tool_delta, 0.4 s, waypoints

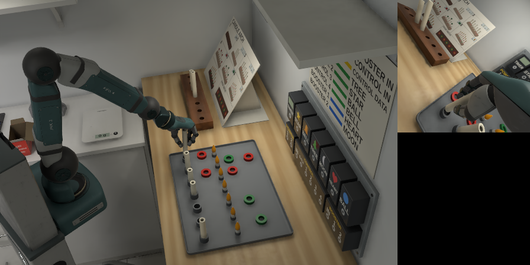R -126 1041 1202, 0 100 0, 90 0 43, 13, tips 15 31 124, 24 59 125, 6 59 126. Base. Camera 1131, -5 64 77, 100 7 0

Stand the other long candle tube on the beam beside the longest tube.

R609582458500500476498t500501500i500498500m500499500 B500500500
